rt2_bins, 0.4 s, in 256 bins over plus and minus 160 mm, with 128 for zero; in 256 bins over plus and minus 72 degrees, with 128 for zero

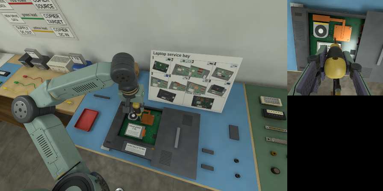R 575 -64 1057, 1 0 -100, 11 -99 0, 31. Base. Camera 342 -226 1562, 50 25 -83, 28 -95 -12

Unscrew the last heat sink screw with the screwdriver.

0 127 128 129 128 128 209 255 128 128 128
